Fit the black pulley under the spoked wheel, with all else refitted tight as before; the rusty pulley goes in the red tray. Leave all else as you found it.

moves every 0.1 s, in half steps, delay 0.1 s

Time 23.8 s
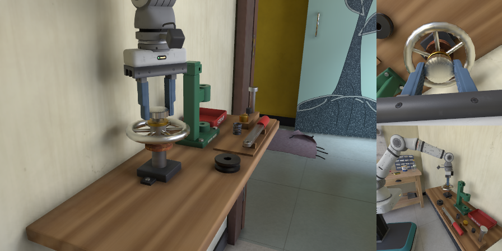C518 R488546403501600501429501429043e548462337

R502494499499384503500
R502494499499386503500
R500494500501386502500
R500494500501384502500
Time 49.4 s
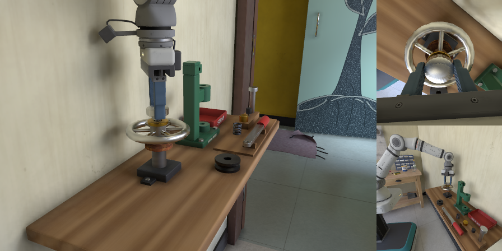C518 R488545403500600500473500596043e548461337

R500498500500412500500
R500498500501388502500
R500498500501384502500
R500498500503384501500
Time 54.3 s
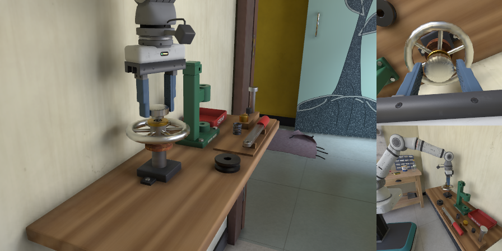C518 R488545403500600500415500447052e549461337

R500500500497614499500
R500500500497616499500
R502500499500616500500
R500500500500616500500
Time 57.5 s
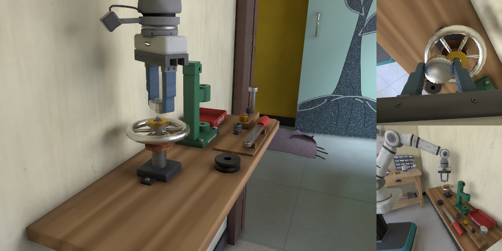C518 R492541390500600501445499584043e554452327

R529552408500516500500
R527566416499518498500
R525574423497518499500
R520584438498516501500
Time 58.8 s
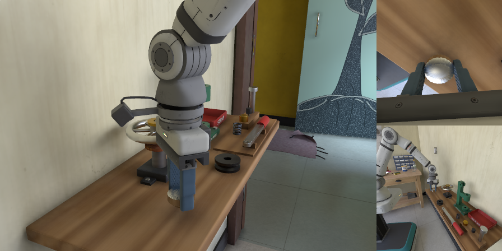C518 R499571365500600500462500593043e552450322

R500524500
R500516500
R500508500
R500506500501500502514
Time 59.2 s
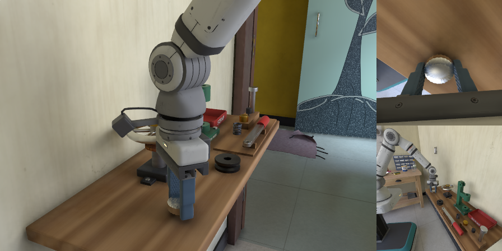C518 R499575365500600500462500593043e551452323

hold
hold
hold
hold
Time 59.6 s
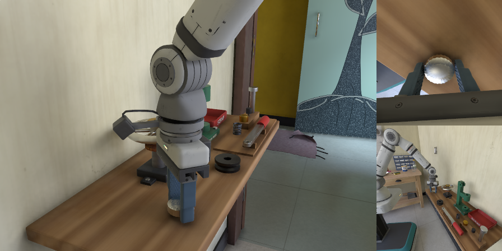C518 R499576365499600500462500593056e551452323

hold
hold
hold
R498480501497510509507
R495458503493520522500
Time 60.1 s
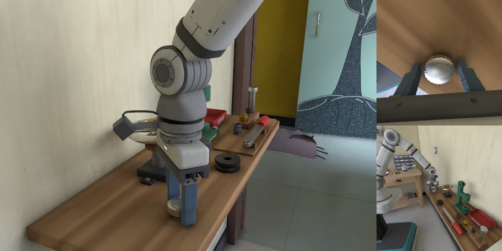C518 R499575365497600499465500593057e552451323

R494436509490526528500
R493424514491526530500
R492418524493526529500
R494418533496526529500
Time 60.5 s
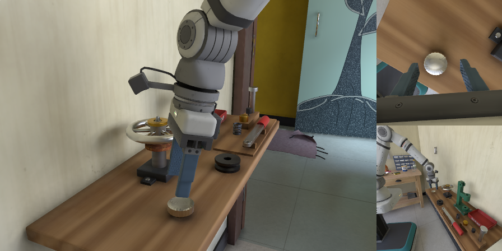C518 R498560368476597496483500599064e563445319

R493422546498524528500
R492430556499524530500
R488444568499526530500
R485456578500526529500
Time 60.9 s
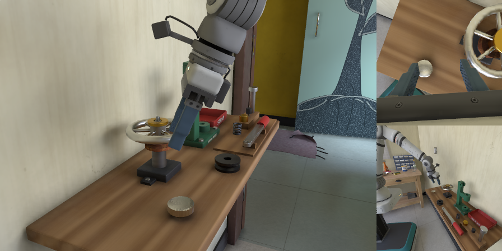C518 R496545379456590501501500600064e571442318

R481474586503526529500
R476486586503526529500
R474494578506526530500
R469498567508526529500
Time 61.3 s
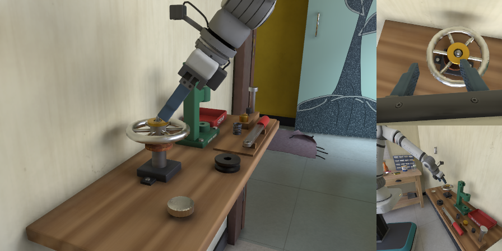C518 R491541397439578512520500598064e570444325

R473502545508526529500
R481504525508524526500
R492502510507516517500
hold
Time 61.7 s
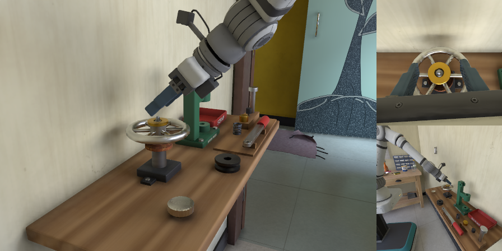C518 R487542403430566526535500594064e569446327

hold
hold
R496512498500500500489
R493524497
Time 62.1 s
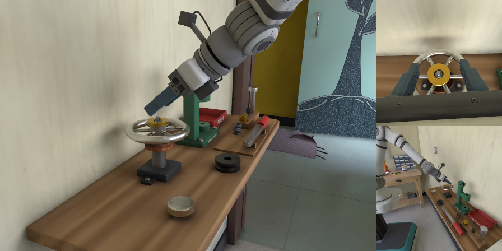C518 R487543403429565527535500594064e568446328

R494528499
R497520499
R502512499
hold
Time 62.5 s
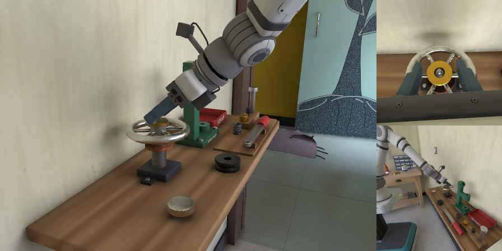C518 R486547403429565527535500594053e567448330

R500502500
hold
R500500500500500500460
R500500500500500500460
R500500500500500500460
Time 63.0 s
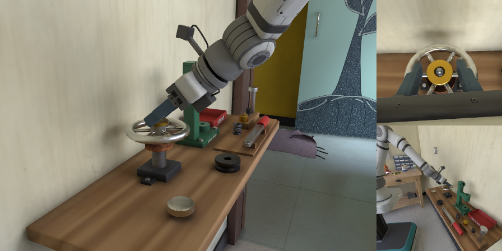C518 R486548403429565527535500594051e566448330

R500500500500500500460
R500500500500500500490
R500500500500500500490
R500500500500500500490
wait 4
R500492500
R500482500
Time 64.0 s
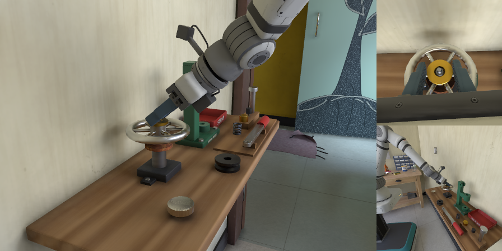C518 R486548403429565527535500594041e567448330

R502472499
R503466498
R514460488
R529460475
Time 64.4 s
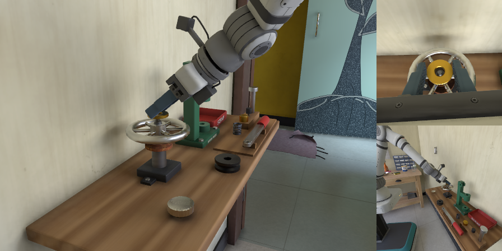C518 R486542403429565527535500594041e569445326

R552474455
R568496439500502500500
R571524437
R564548444
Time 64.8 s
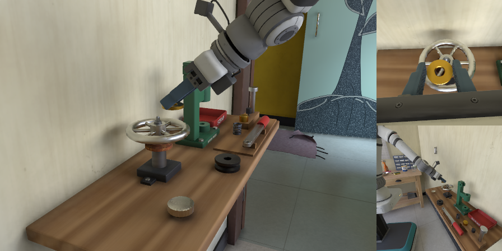C518 R498538393429565528536500593041e578439316

R545576462499500498500
R526594478
R512604489
R507602495500502500500
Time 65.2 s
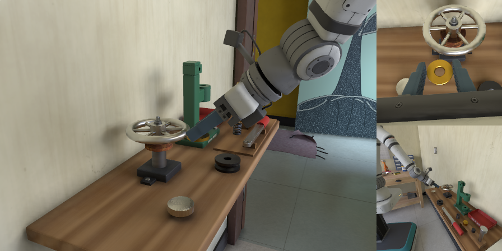C518 R506555385430565527536500593041e574443324

R504580499
R503554501502500499500
R502526499
hold
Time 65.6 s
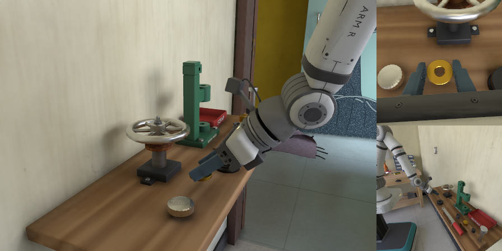C518 R507570385430566528537500593041e569449333

hold
R500498500
R500502500
R500512500
R500522500
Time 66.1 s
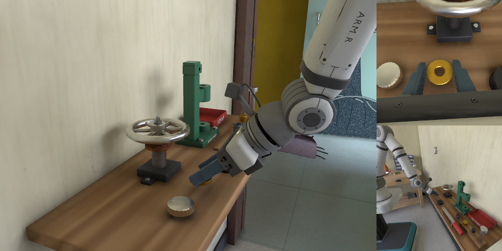C518 R507570385430565528537499593041e568449333

R500524500
R500518500
R500510500
R500506500500500500514
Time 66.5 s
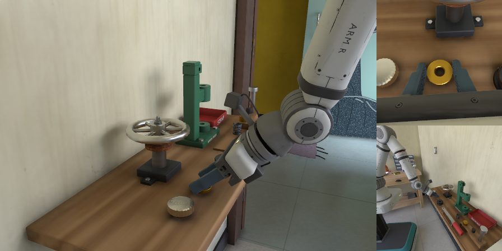C518 R506575385430565528537500593041e566452336

hold
hold
hold
hold
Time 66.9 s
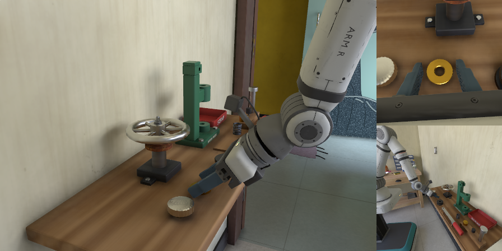C518 R506575385430565528537500593055e566452337

hold
R501472502
R502442503500498500500
R508414509501496502500
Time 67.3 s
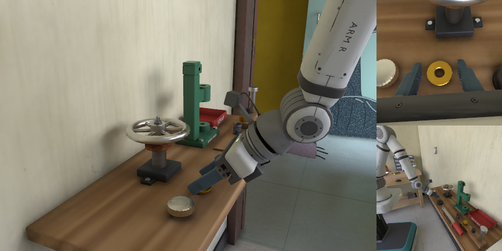C518 R507570385430565528536500593055e569449333

R511404519499496503490
R501404533498496501500
R489412544500496500500
R462432550500494500500
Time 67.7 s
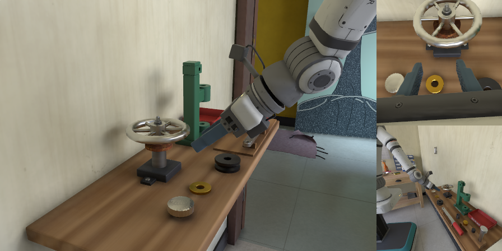C518 R507551391428565526534500594045e577442323

R438454552
R422486546501496502500
R419508534501496502500
R437522521499496503500
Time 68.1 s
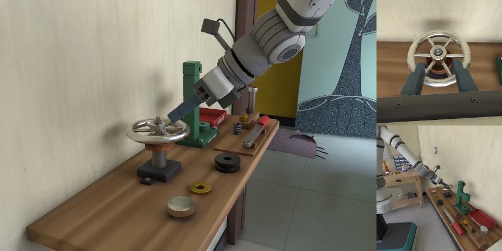C518 R492546401427565523530500595045e571446328

R457524512
R477518506501498502500
R488510503
R496504501
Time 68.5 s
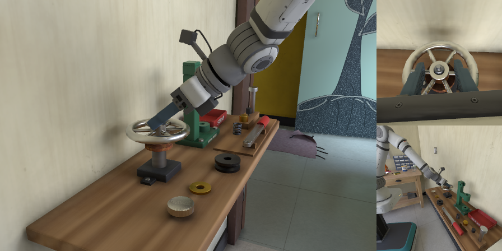C518 R486550403426564522529500596045e566449332

R500502500
hold
R500500500500500500460
R500500500500500500460
R502500499500500500460
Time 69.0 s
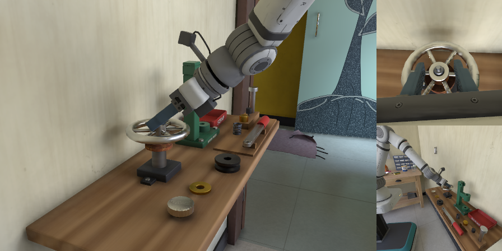C518 R486550403426564522529500596045e566450333

R502500499500500500460
R500500500500500500466
hold
hold
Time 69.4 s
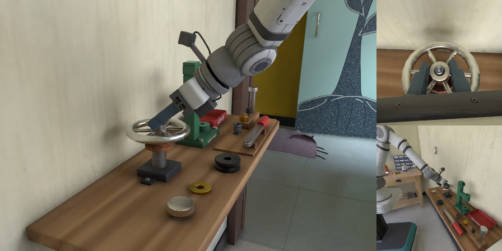C518 R486550403426564522529500596032e566450333

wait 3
R500482500
R500462500
R500434500
R501422497
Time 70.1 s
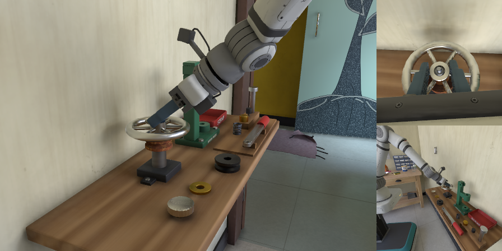C518 R486546403427565522529500596032e568447330

R493430483501496502500
R484452462501492502500
R472482437500492500500
R461508418500492500500
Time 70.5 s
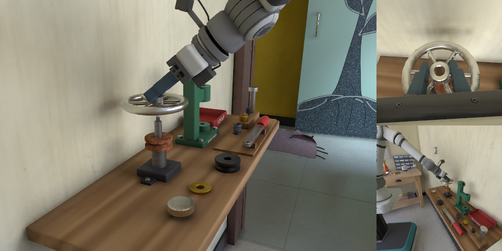C518 R484534398426564520526499597032e570443323

R458532413500490500500
R461554418498490501500
R467570426498490501500
R469578434501492502500
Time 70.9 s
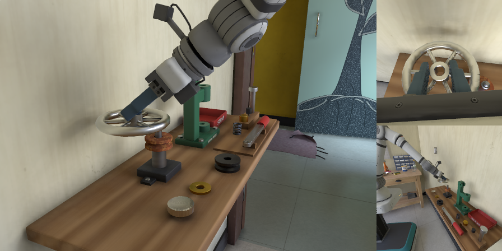C518 R475543381425565515520500598032e564444320

R476584446501492502500
R484588462500492500500
R494570480500494500500
R499544491
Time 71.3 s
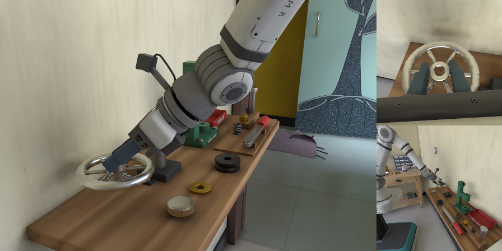C518 R470561371424564511514500599032e555451325

R502518496
hold
hold
hold
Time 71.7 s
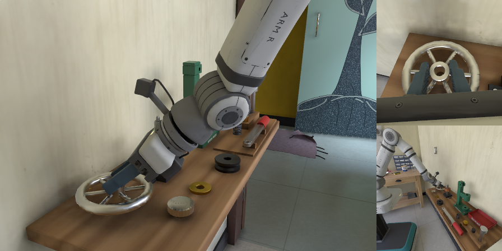C518 R470566370424564510513500599032e553452327

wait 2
R502494499
hold
R502494499
hold
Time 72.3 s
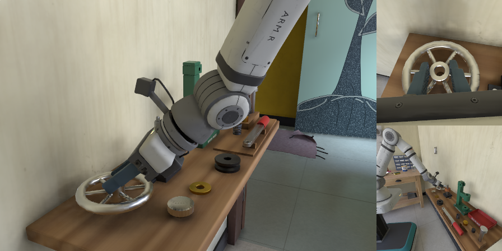C518 R470565370424564510513500599032e553452327

hold
R502508499
R502520499
R502522499
R502514499
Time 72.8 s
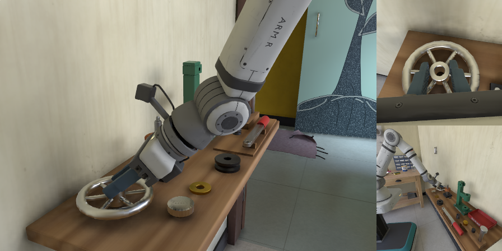C518 R470569370424564510513500599032e551454328

R503506501
R500506500500500500514
hold
hold
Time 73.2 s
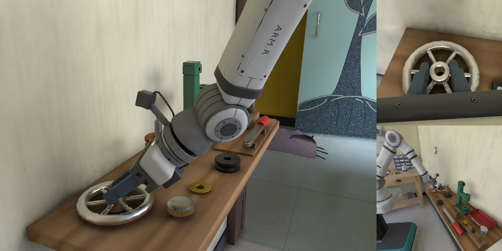C518 R470570370424564510513500599032e551455329

hold
hold
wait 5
R500502500
hold
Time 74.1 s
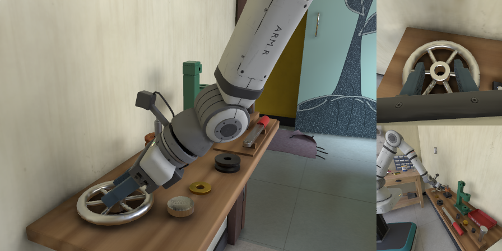C518 R470571370424564510513500599046e550455329

hold
hold
R522480507500504500524
R544462518499508498500
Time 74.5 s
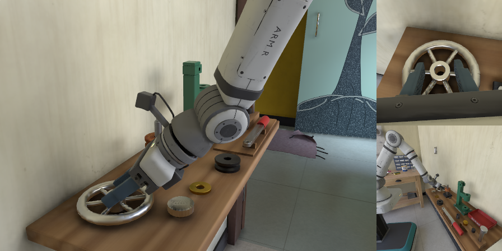C518 R470571370424564510513500599046e552454329

R566444533501510497500
R574438544499512496500
R574432556499512496500
R568434565498510497500
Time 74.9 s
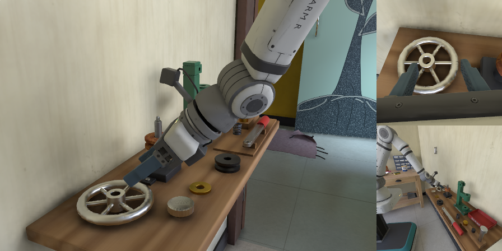C518 R484559377427566516521500598070e565446324

R557448573499510498500
R543466577499510496500
R515496572499510496500
R488522564501510497500
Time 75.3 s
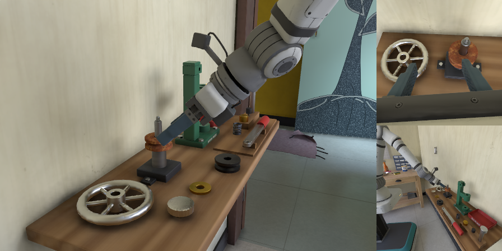C518 R495549393430568521528500596070e571445326

R468542549499512498500
R460544534498510497500
R465534519501506497500
R476522511
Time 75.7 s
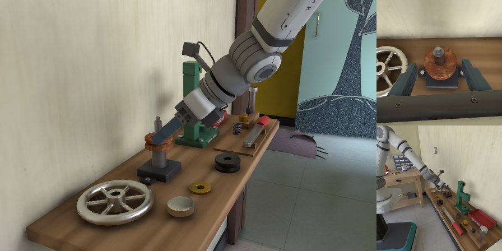C518 R488558402433570525535500594070e563451334

R491510504
hold
R500500500
R500500500500500500460
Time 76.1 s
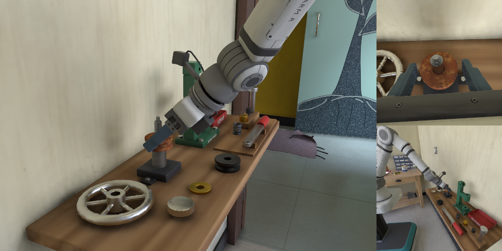C518 R486560403433569526535500594070e562452335

R500500500500500500460
R500498500500500500460
R500498500500500500460
R500498500500500500460
R500498500500500500490
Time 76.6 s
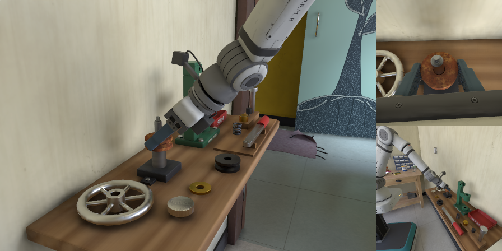C518 R486560403433570526535500594056e562452335

R500498500500500500490
R500500500500500500490
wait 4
R500484500
R500468500
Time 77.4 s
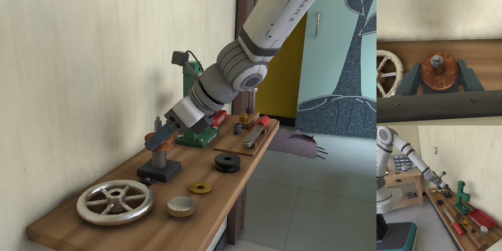C518 R486559403433570525535500594056e562452335

R500446500
R502434499
R502426499
R503426501
